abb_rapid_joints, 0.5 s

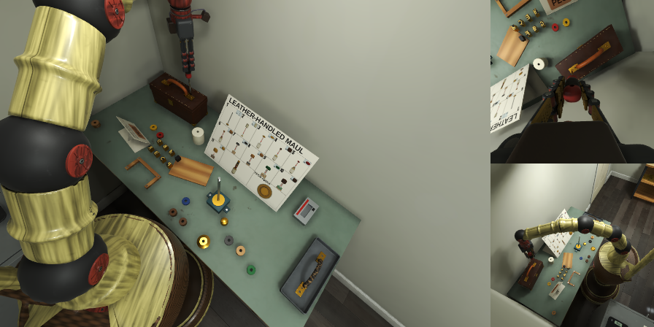R joints -2 35 18 58 1 69 -124, 769 35 306, 0 1 -100, 81 58 1, 31. Torso joints 234. Base. Camera 54 -276 886, 50 0 -87, 20 -97 12
MoveAbsJ [-2.4,34.5,18.0,57.7,0.7,69.4,-123.6], vmax, fine, tool0;
g_MoveTo 30.7;
Set_torso [234.1];
Set_base [0.0,0.0,0.0];

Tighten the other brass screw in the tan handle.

MoveAbsJ [-2.7,35.0,18.2,57.8,0.3,68.9,-111.6], vmax, fine, tool0;
g_MoveTo 21.4;
